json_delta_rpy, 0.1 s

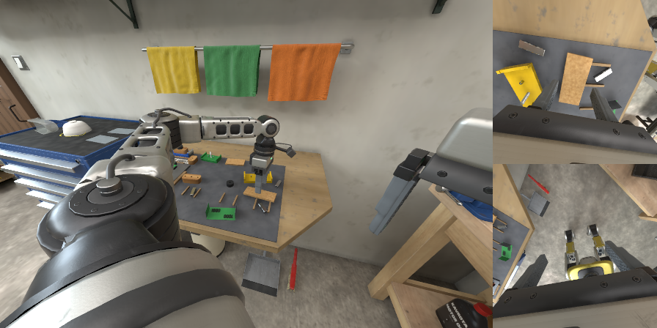R 278 29 281, 0 0 -100, 0 -100 0, 110. L 390 423 53, -11 -8 -99, -81 -56 14, 62. Base. Head 56 32. Camera 90 74 431, 47 70 -54, 83 -56 0

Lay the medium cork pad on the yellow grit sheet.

{"left": {"position": {"x": -0.6, "y": -0.3, "z": -6.5}}}
